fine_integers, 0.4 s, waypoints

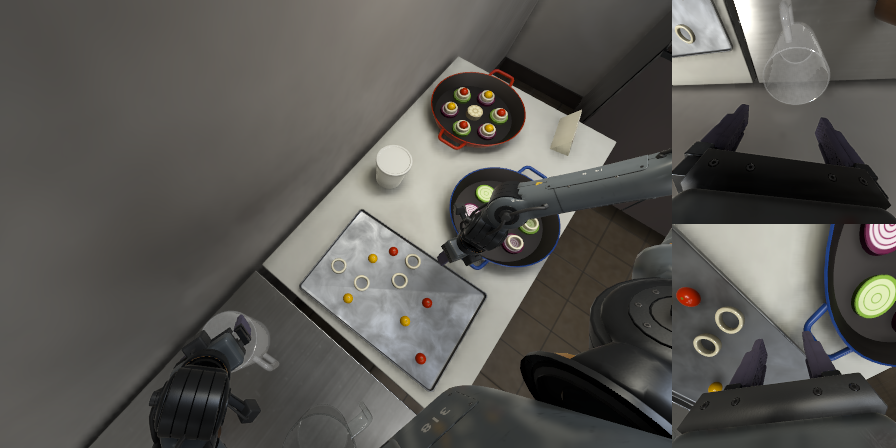R 204 -425 1075, 0 0 -100, -26 -97 0, 51. L 335 144 1291, 42 0 -91, 0 100 0, 94. Base. Head -35 69. Camera 206 -32 1893, 30 -21 -93, -57 -82 0
20445,-42511,107536,31125,-4099,-43,5099,33524,14388,129107,-17,27097,14,9400,0,0,0,-6120,11963

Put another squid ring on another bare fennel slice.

23429,-29212,106228,31064,-4458,-4,5099,33545,14385,129128,-17,27095,0,9400,5,7,-2,-6100,11964
